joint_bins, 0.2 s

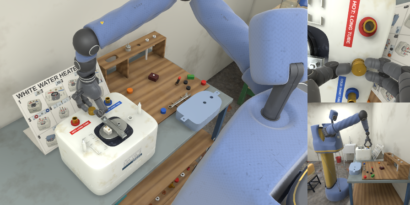R joints 110 10 -107 104 -74 13 171, 683 101 215, 3 -2 -100, 98 21 3, 26, tips 0 -26 158, 15 20 159, -15 25 161. Torso joints 705. Base. Camera -83 527 1113, 50 -51 -70, -67 -74 7

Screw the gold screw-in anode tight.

128 128 128 128 128 128 128 62 128 125 128 128 132 128 128 129 128 128 128 128 128
